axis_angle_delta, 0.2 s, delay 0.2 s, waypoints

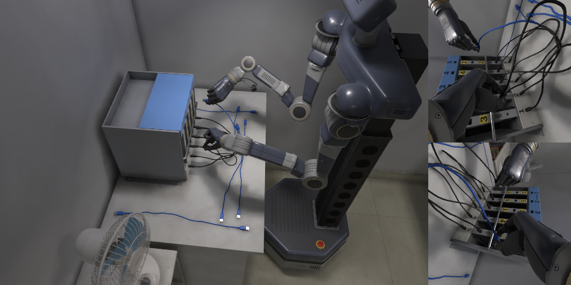R 550 -146 207, 73 -12 -68, 20 98 4, 2, tips 15 35 124, 16 59 126, 6 44 64, -10 42 57, -21 41 52. L 538 75 150, 69 5 -72, -15 98 -8, 0, tips 15 -37 124, 16 -59 125, 7 -45 63, -10 -43 56, -22 -42 51. Base. Camera 391 948 1234, 8 -63 -77, -99 -11 -2

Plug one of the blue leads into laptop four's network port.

right position: 0.1 4.9 -5.4; rotation: 0.04 0.16 0.99 12.8; gripper: 0.0; thumb: 0.1 0.6 -0.2; index: 0.1 -0.6 -0.2; middle: 0.1 0.0 0.2; ring: 0.0 -0.1 0.2; little: 0.1 -0.1 0.1
left position: 3.0 3.4 -2.5; rotation: 0.31 0.32 -0.90 9.0; gripper: 0.0; thumb: 0.1 -1.1 -0.4; index: 0.2 1.0 -0.4; middle: 0.0 0.0 0.0; ring: 0.0 0.1 0.0; little: 0.0 0.0 0.0
base: 0.0 0.0 0.0
